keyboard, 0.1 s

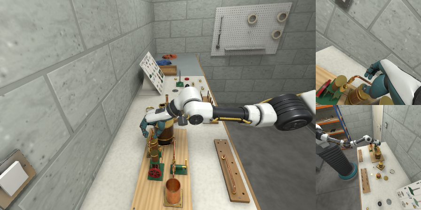R -54 430 473, -26 97 3, -96 -26 14, 20, tips 15 29 124, 23 64 125, 7 64 125, -10 41 62, -21 39 56. Base. Camera 592, -3 52 85, 100 6 0

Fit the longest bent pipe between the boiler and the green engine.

> d3 r10 s1 little 0 -1 1
